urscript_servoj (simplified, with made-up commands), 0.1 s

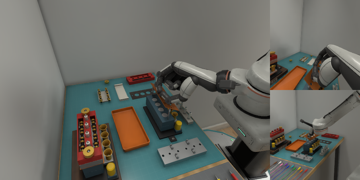R joints -34 -3 133 -100 82 135, 558 44 129, 59 -18 -78, 23 -90 38, 0, tips 25 57 152, 27 75 156, 9 63 91, -14 60 81, -31 58 74. Torso joints 415. Base. Camera 713 451 462, -13 -80 -59, -99 15 1
servoj([-0.5909, -0.0462, 2.3193, -1.7426, 1.4355, 2.3498])
rq_move(255)
set_thumb([0.025, 0.057, 0.152])
set_index([0.027, 0.075, 0.156])
set_middle([0.009, 0.063, 0.091])
set_ring([-0.014, 0.060, 0.081])
set_little([-0.031, 0.058, 0.074])
set_torso([0.415])
set_base([0.000, 0.000, 0.0000])

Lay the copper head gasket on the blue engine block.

servoj([-0.6044, -0.0066, 2.3032, -1.7679, 1.4842, 2.3511])
set_thumb([0.026, 0.064, 0.149])
set_index([0.029, 0.066, 0.150])
set_middle([0.009, 0.063, 0.092])
set_ring([-0.014, 0.061, 0.081])
set_little([-0.030, 0.058, 0.075])
